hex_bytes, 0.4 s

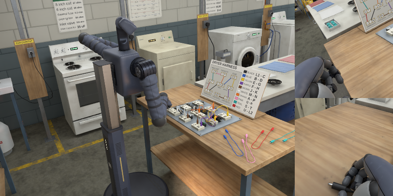R 46 876 1891, -37 86 36, 70 0 71, 2, tips 18 33 106, 18 57 108, 7 44 74, -10 41 66, -22 39 60. L -159 594 2142, 12 94 -32, -94 0 -35, 14, tips 17 -27 106, 17 -67 108, 6 -44 74, -10 -40 66, -22 -39 60. Base. Camera 865, -3 38 92, 100 8 0

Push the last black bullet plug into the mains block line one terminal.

800800800800800800FFF8168487D38177C07D48018017E28008007E480C8037D4800800800800800800D9F800800800800800800800800800800800800800800800800800800
